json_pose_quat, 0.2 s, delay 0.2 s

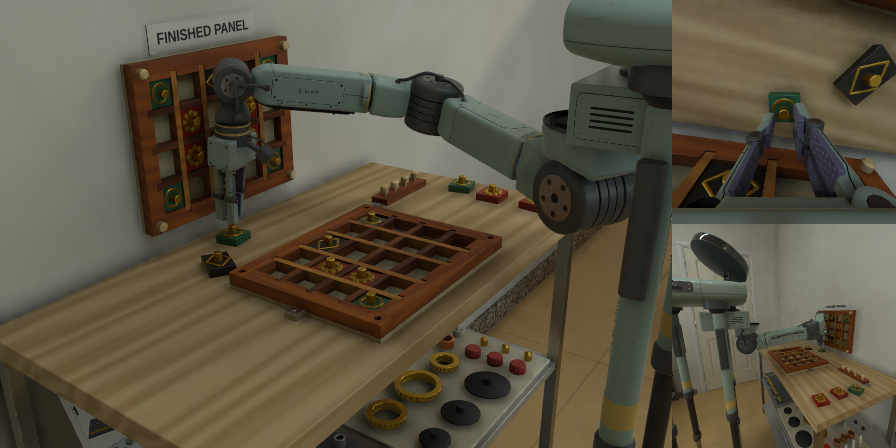R 844 111 65, 10 1 -99, -17 99 -1, 23. Base. Camera -95 995 548, 57 -73 -38, -79 -61 -3
{"arm": {"position": [0.844, 0.111, 0.065], "rotation": [0.052, -0.084, 0.995, 0.002], "gripper": 0.023}, "base": [0.000, 0.000, 0.000]}

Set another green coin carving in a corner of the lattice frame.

{"arm": {"position": [0.846, 0.111, 0.048], "rotation": [0.056, -0.080, 0.995, 0.004]}}
